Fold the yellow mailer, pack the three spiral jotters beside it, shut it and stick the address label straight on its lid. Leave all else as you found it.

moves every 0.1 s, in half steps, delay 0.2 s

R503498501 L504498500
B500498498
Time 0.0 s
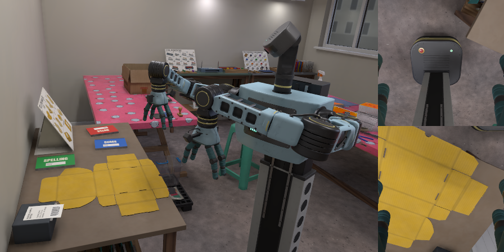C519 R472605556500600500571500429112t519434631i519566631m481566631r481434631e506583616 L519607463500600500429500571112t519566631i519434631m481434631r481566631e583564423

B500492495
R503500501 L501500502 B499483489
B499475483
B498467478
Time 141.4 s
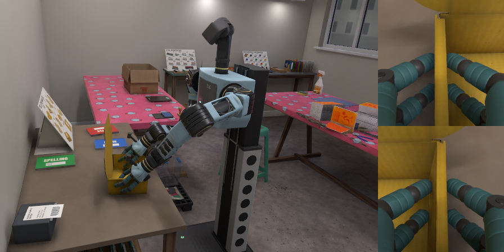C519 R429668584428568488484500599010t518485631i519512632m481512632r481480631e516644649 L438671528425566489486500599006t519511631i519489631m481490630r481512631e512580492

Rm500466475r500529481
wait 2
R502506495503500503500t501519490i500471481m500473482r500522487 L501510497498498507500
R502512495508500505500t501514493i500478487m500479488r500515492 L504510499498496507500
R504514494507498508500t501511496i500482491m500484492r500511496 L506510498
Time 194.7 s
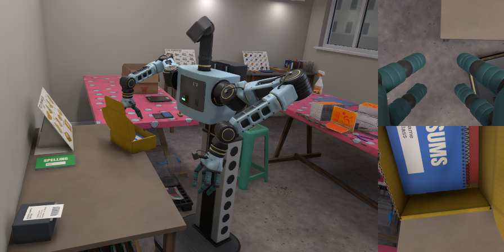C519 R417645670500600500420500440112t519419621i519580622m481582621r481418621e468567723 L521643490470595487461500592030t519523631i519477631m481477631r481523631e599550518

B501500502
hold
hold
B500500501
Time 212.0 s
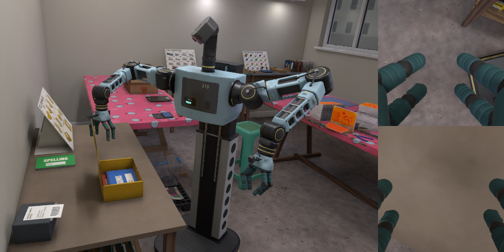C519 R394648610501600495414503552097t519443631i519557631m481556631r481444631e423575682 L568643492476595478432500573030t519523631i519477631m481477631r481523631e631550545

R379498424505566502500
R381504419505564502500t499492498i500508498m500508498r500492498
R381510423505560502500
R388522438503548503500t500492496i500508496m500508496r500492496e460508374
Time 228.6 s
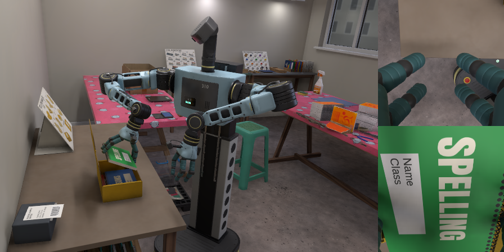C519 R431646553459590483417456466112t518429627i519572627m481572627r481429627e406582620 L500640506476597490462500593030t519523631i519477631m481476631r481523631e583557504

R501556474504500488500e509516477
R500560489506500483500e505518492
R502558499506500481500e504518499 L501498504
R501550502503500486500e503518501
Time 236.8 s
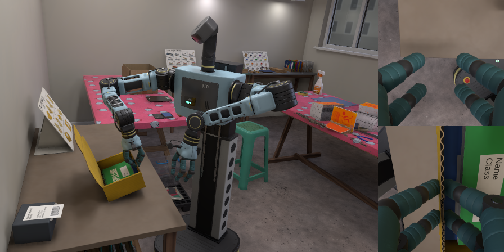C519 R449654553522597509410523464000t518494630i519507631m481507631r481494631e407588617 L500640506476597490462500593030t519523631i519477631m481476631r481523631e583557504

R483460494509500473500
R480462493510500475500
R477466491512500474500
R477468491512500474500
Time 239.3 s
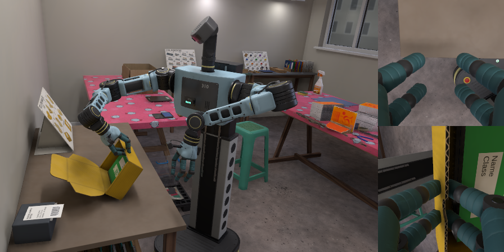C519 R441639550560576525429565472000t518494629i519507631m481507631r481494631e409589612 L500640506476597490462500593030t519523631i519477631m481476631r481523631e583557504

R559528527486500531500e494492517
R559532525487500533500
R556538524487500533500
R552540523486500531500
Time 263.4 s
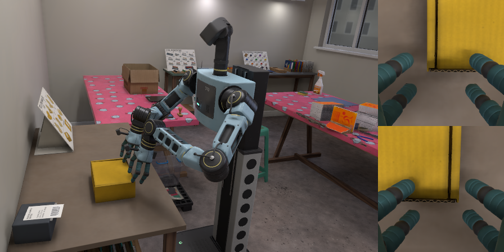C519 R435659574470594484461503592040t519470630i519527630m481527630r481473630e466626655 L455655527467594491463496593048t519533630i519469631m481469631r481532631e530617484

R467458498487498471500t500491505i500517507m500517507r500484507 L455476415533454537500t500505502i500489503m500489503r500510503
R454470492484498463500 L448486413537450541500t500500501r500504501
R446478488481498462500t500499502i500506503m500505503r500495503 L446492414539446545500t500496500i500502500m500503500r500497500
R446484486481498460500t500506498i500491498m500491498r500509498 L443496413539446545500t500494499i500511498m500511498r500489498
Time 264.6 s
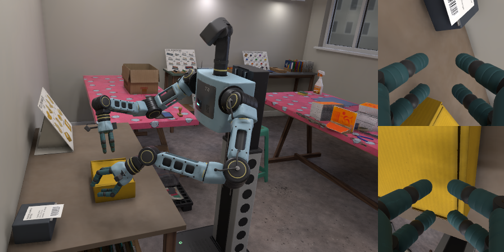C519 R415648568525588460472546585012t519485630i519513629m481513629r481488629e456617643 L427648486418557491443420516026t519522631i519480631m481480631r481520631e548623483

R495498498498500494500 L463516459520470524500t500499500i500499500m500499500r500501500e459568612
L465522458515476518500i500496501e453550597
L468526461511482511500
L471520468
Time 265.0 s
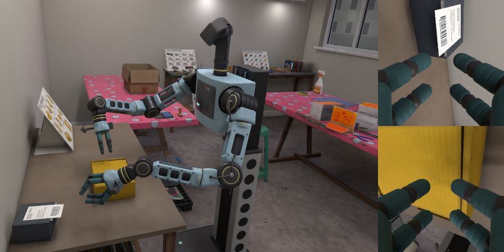C519 R413648567530586458474549583020t519482631i519518631m481517631r481483631e455615639 L419650478413545481455411495022t519520631i519482631m481482630r481519631e544632495

L479512478
hold
hold
hold
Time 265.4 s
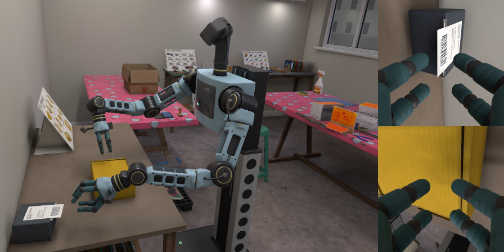C519 R413648567530586458474549583020t519482631i519518631m481517631r481482631e454615639 L415654472412543478459410489023t519520631i519480631m481480631r481520631e538634502

hold
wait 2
R497498499
L503498503
hold
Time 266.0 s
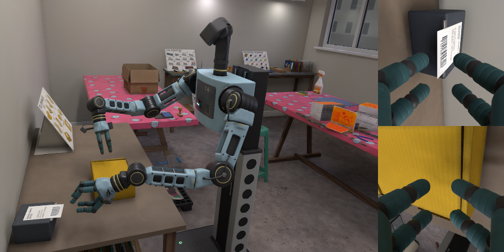C519 R413648567530586458474549583020t519482631i519518631m481517631r481482631e454615639 L414654472412543478459410489023t519520631i519480631m481480631r481520631e537634502

hold
hold
L487516499
L470532494
L454538492
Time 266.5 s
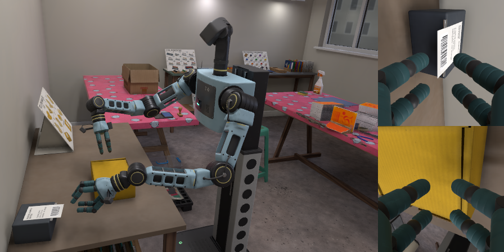C519 R412648567530586458474549583020t519482631i519518631m481517631r481482631e454614638 L415654472412543477459410489023t519520631i519480631m481480631r481520631e538634502

L446532488
L449520490
L455508489
L465502492
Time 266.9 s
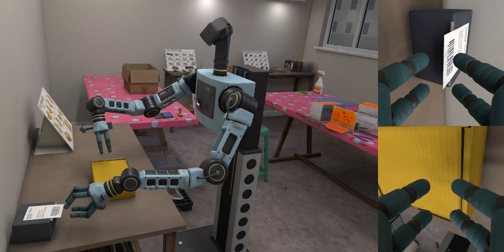C519 R412648567530586458474549583020t519482631i519518631m481517631r481482631e454614638 L408660471412542478459409489023t519520631i519480631m481480631r481520631e530632503

L474498493
hold
hold
hold
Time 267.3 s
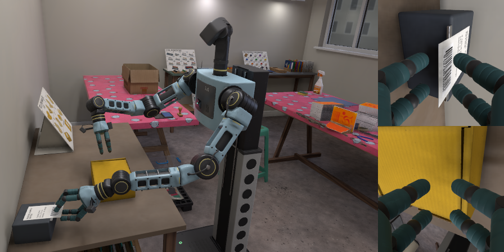C519 R412648567530586458474549583020t519482631i519518631m481517631r481482631e454614638 L401661469412542478459409489023t519520631i519480631m481480631r481520631e522627502

Lt500495500i500505500m500504500r500496500
hold
Lt500495500i500505500r500495500
Lt500495500i500505500m500504500r500495500
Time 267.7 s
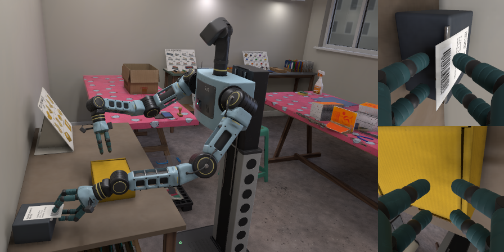C519 R412648567530586458474549583020t519482631i519518631m481517631r481482631e454614638 L400661469412543478459410489020t519518631i519482631m481481631r481519631e521626502

Lt500495500i500505500m500504500r500496500
Lt500495500i500505500m500504500r500495500
Lt500495500i500505500m500504500r500495500
Lt500495500i500505500m500504500
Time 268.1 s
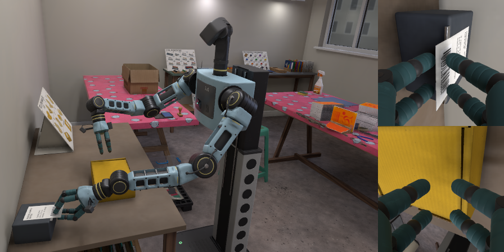C519 R412648567530586458474549583020t519482631i519518631m481517631r481482631e454614638 L400661469412543477459410489008t519511631i519488631m481486631r481514631e521626502

Lt500495500i500505500m500504500r500495500
Lt500500499i500505500m500504500r500495500
Lt500500499m500504500
Li500502499m500504500r500499500
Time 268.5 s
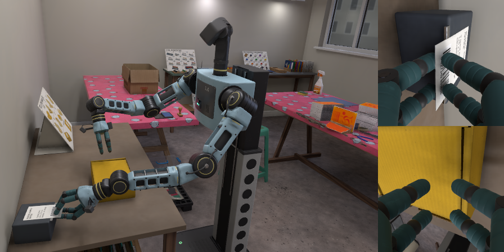C519 R412648567530586458474549583020t519482631i519518631m481517631r481482631e454614638 L400661469412543477459409489000t519508632i519491632m481490631r481509631e521626502

Lm500502500r500500499
Lt500495498i500508497m500505498r500493497
Lt500491497i500514494m500510495r500487494
Lt500489495i500518491m500515492r500482492
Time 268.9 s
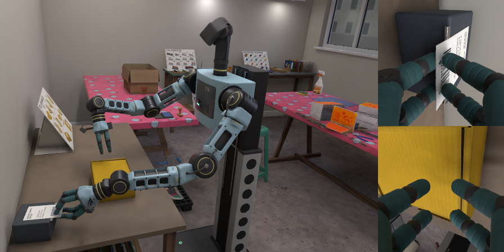C519 R412648567530586458474549583020t519482631i519518631m481517631r481482631e454614638 L400661469412543478459410489000t519509631i519493632m481492631r481508631e521626502

L503498501
L503494503r500484492
L505486502
L510476503
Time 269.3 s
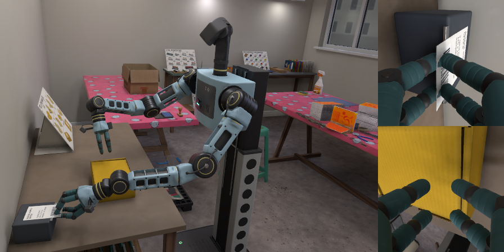C519 R412648567530586458474549583020t519482631i519518631m481517631r481482631e454614638 L400661469412542477459409489000t519507630i519494631m481494630r481506631e521626502

L515462505500502500500
L526432505500510500500
L533408507500518500500
L544404526500524500500
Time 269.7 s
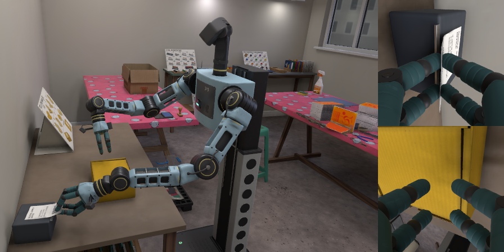C519 R412648567530586458474549583020t519482631i519518631m481517631r481482631e454614638 L401656469412543478459410489000t519507630i519495631m481494630r481506631e523627502

L550414552499526498500
L546432581500522496500
L537448603502518493500
L529462615503514490500
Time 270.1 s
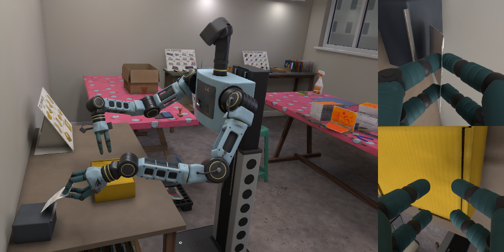C519 R412648567530586458474549583020t519482631i519518631m481517631r481482631e454614638 L408642474411543489457410495000t519507630i519495631m481494630r481506631e531627495

L525472621502512489500
L524478624501506487500
L522484626501502487500
L523484628502498489500e481498507
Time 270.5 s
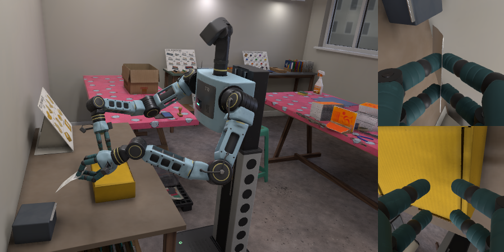C519 R412648567530586458474549583020t519482631i519518631m481517631r481482631e454614638 L413636493413548496452412497000t519507630i519495631m481494630r481506631e535630496

L525484632502496489500i500514493e469440435
L530490630502490489500e444378387
L535500619501484487500e420354398
L539508609502478484500e405370448
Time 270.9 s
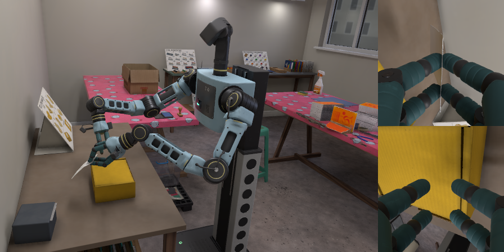C519 R412648567530586458474549583020t519482631i519518631m481517631r481482631e454614638 L417632516416554495446416496000t519507630i519495631m481494630r481506631e533629497

L537506608502476484500e403408503
L533500603501474487500e407442537
L527496593500472489500e416466560
L519496572501472491500e430478563
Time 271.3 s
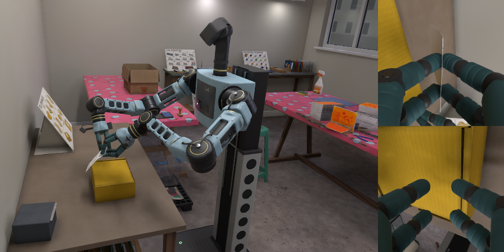C519 R412648567530586458474549583020t519482631i519518631m481517631r481482631e454614638 L423633535421560486441420488000t519507630i519495631m481494630r481506631e519609486

L514496554502474493500e442480556
L510498532500480496500e463484538
hold
hold
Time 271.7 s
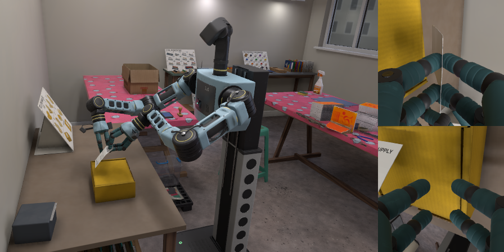C519 R412648567530586458474549583020t519482631i519518631m481517631r481482631e454614638 L426633547428564474440423478000t519507630i519495631m481494630r481506631e506604495

hold
L502498499
hold
L500504500
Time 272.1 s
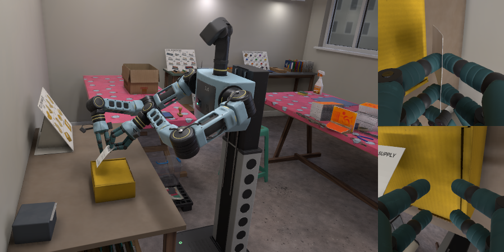C519 R412648567530586458474549583020t519482631i519518631m481517631r481482631e454614638 L426633548429564471440424476000t519507630i519495631m481494630r481506631e504603498

L502512499e499496498
L502524499e499492496
L501534497e496486495
L502540499e495486498
L504536500e495488498
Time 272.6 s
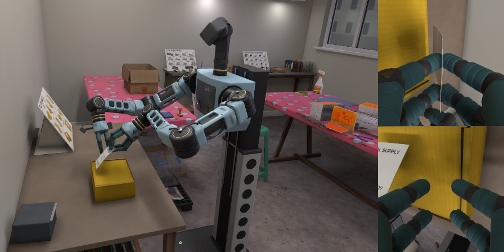C519 R412648567530586458474549583020t519482631i519518631m481517631r481482631e454614638 L426636548429564471440424476000t519507630i519495631m481494630r481506631e503602498

L512532504e495488498
L520530507e495486498
R506498483 L525532510e494486500
R511500451 L528538511e493486503
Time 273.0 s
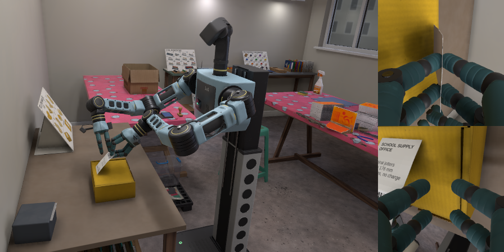C519 R412648567530586458474549583020t519482631i519518631m481517631r481482631e454614638 L427642548429564471440423476000t519507630i519495631m481494630r481506631e503600497

R518502425 L527540509e491482504
R525502409 L524542506e488482507
R531508407 L519540506e488484509
R536516409 L515536505e490488508
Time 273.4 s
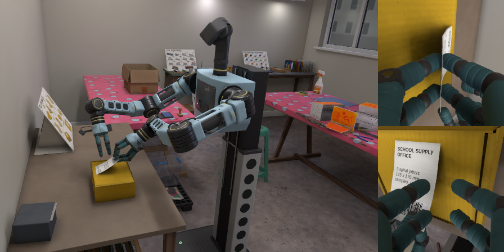C519 R414648559530586458475549583020t519482631i519518631m481517631r481482631e454613634 L431649550429564471440423477000t519507630i519495631m481494630r481506631e501598498

R533528423 L510524505e494492507
R525542448 L507514502
R515546471
R506540489
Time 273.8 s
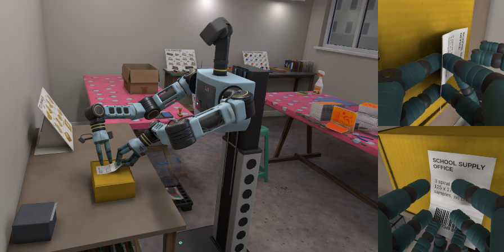C519 R419652544530586459474549583020t519482631i519518631m481517631r481482631e455612623 L433654551429564472440423476000t519507630i519495631m481494630r481506631e500596499

R503528497 Lt500495498i500507497m500506497r500492496
R504524500m500502501 Lt500501500i500501500m500501500r500500499
Ri500508504m500504502 Lt500502500i500498500m500498500r500502500
R504514499i500511505m500506503 Lt500504500i500496500m500496500r500504500
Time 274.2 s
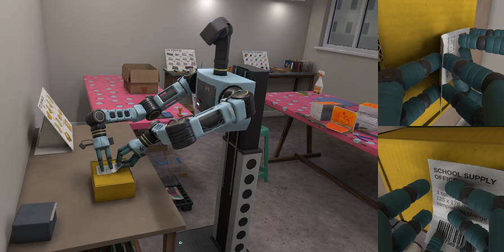C519 R420657542530586458474549583012t519482631i519511627m481514629r481482631e457612620 L433655551429564471440424476000t519507631i519495631m481494630r481506631e499596499

Ri500514506m500508503 Lt500509500i500489499m500490500r500509500
Ri500516507m500509503 Li500489498m500490500r500509500
Ri500518507m500509503 Li500491497m500493500
Ri500520507m500510503 Li500494497m500497500
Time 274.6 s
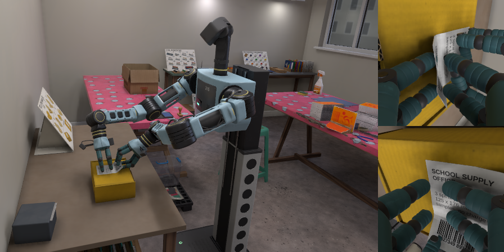C519 R420657542529586458474549583011t519482631i519509627m481514630r481482631e457612620 L433655551429564472440424476011t519513631i519486632m481488630r481512631e499596499

Ri500522507m500510503 L508496503i500497498
Ri500523507m500511503 L517496506i500499499m500500501e496492501
Ri500525507m500511503 L530496512e493484503
Ri500526507m500511503 L545494517i500501499e488476507
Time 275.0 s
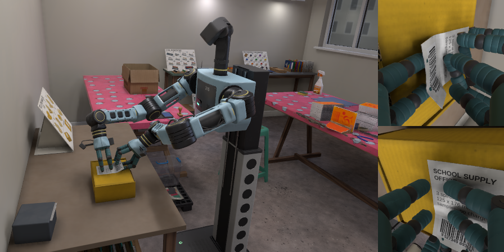C519 R420657542529586458474549583012t519482631i519510628m481515630r481482631e457612620 L433655551429564472440423477022t519517631i519479630m481482631r481517631e499596499

Ri500528507m500512503 L555492522i500502499e485470510
Ri500530507 L561492524i500503499e482468515
Ri500532507 L568484510502498495500t500503501i500500499m500497500r500503501e492464497
Ri500533506m500511502 L576470482506498487500t500503500m500498499r500503500e512462465
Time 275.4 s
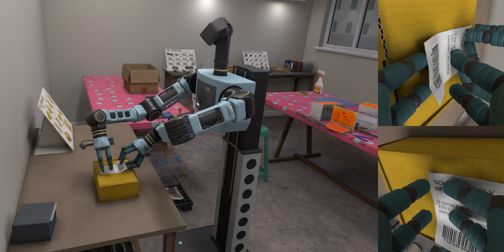C519 R420657541529586458474550583012t519482631i519510628m481517631r481482631e457612620 L438655553428564472441423477021t519517631i519480631m481482631r481517631e498592500

R500506504i500534506 L571460445507498480500t500505500i500496499m500495499r500505500e536454431
R500484504i500535505m500511502 L556460417508498476500t500504500i500497501e558448405
R509466507i500536504 L544458402508498476500t500506500i500495501m500494500r500506500e574444401
R525456516i500534503m500503501 L537458396510498475500t500504500
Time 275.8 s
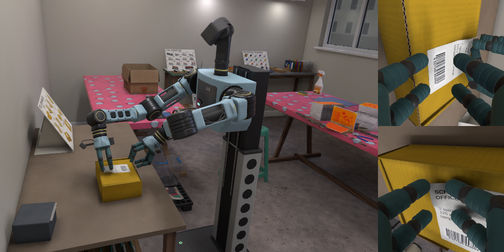C519 R420656541529586458474550583014t519482631i519513630m481520632r481482631e457612619 L451650549433569474436428474025t519521631i519479630m481479631r481520631e499586495

R543462522m500494499 L537460394510498475500t500506500i500494500m500494500r500506500
R552476525i500512499m500491498 L539462393508500476500
R549490522i500483498 L537466390509500477500t500505500i500494500m500494500r500506500
R539500517i500474497 L536470388509500477500r500504500
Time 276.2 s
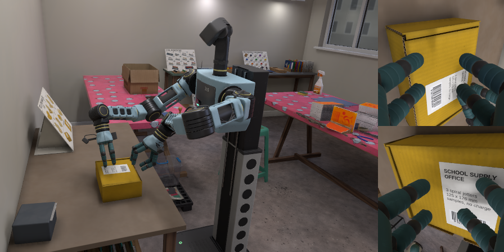C519 R424650543529586458474549583047t519482631i519545635m481525633r481482631e457614623 L457644531444580478426439470036t519526631i519474631m481474631r481526631e513577478

R526504512i500475497 L532476394509500477500t500505500i500494500m500495500r500506500e613476455
Ri500485497 L526480406507500480500t500504500e592482471
L519484426507498485500t500506500i500494500m500494500r500506500e568486483
L513488444504498488500
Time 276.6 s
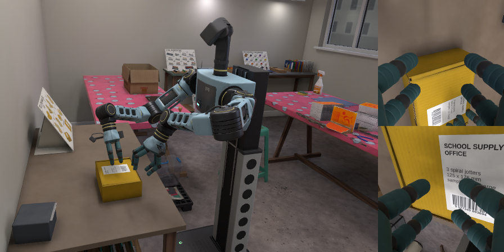C519 R430650545529586458474549583025t519482631i519523632m481519631r481482631e459619628 L463640513454587482419451468047t519531631i519469631m481469631r481531631e534572467

Ri500498500 L507492463
L504494481500500496500
hold
hold
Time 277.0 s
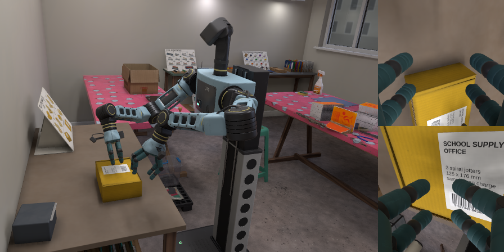C519 R430650546530586458474549583021t519482631i519519631m481519631r481482631e459619628 L465638503460591485416458466056t519536631i519464631m481464631r481536631e544571465

hold
R526508512 Lt500506500i500494500m500494500r500506500
R548518520e517528534 Lt500518500i500482500m500482500r500518500
R548532520e520530535 Lt500528500i500471500m500471500r500529500
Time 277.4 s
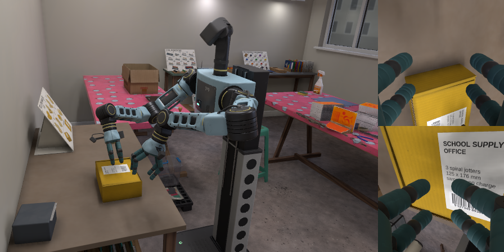C519 R431650546530586458474549583020t519482631i519518631m481519631r481482631e459619628 L465638503461591485416458466056t519536631i519464631m481464631r481536631e545570465

R531542514 Lm500475500
R515542507 Lt500514499
R506534504500500500500
R503522501
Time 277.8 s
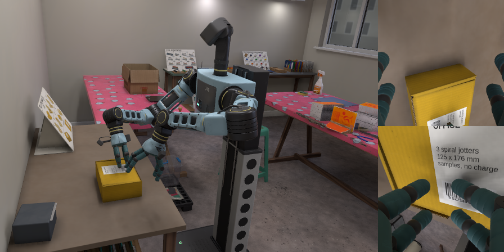C519 R437655548529586458474549583020t519482631i519518631m481519631r481482631e462624633 L465638503461591485416458466110t519563631i519438632m481437631r481562632e545571465

R502512499i500507503
R502492499i500510504
R501470502t500494500i500519504m500508501r500494500
R494444524t500482500i500535503m500521500r500482500
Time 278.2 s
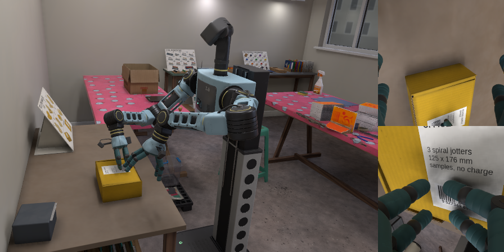C519 R437657549529586458474549583012t519482631i519510628m481516630r481482631e463625634 L465638503461591485416458466112t519566631i519434631m481434631r481566631e545571465

R488424552t500471500i500548498m500530500r500471500
R482426577t500465500i500539498m500537500r500463500
R480436593t500471500i500529498m500530500r500469500
R479448602i500514500m500523499r500476499e490486568
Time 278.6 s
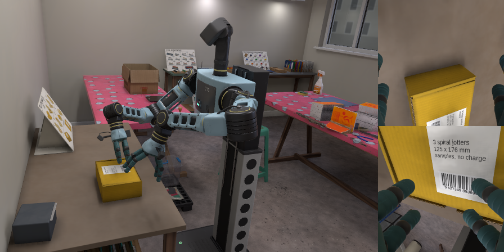C519 R436648553529586458474549583069t519461632i519546631m481537632r481464632e462624636 L465638503461591485416458466112t519566631i519434631m481434631r481566631e545571465

R478456605t500489499e486474582
R481460608e487468590
R482466610e490460598 L503500501
R483470612e500462594
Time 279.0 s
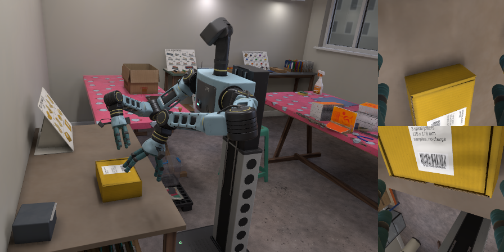C519 R432640570529586458475549583112t519436631i519566631m481565631r481436631e460621648 L465638503461591485416458466112t519566631i519434631m481434631r481566631e545571465

R484476611e507466587
R488480599e510466577
R491486583e509464567
R493490560e508470550
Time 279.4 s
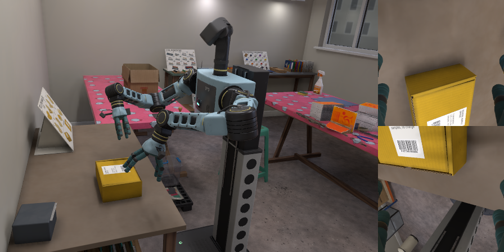C519 R429635588529586458474549583112t519434631i519566631m481566631r481434631e460615664 L465638503461591485416458466112t519566631i519434631m481434631r481566631e545571465

R497492542
R500494523
hold
R501498504
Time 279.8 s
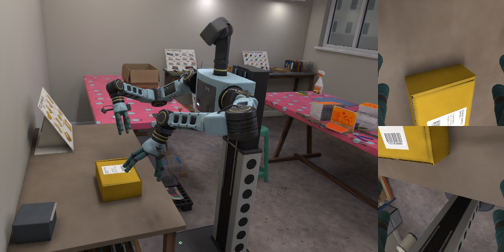C519 R428633598529586458474549583112t519434631i519566631m481566631r481434631e462610674 L465638503461591485416458466112t519566631i519434631m481434631r481566631e545570465

hold
hold
hold
hold
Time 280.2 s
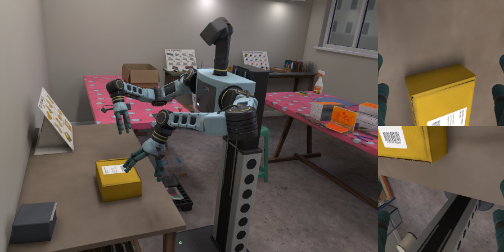C519 R428633599529586458474549583112t519434631i519566631m481566631r481434631e462610675 L465638503461591485416458466112t519566631i519434631m481434631r481566631e545570465

hold
hold
hold
hold
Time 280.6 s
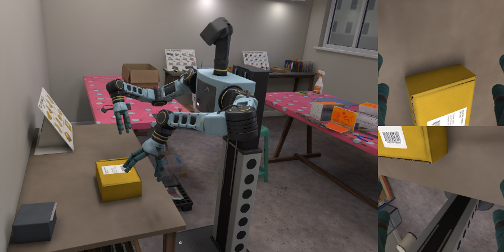C519 R428633599529586458474549583112t519434631i519566631m481566631r481434631e462610675 L465638503461591485416458466112t519566631i519434631m481434631r481566631e545570465

done
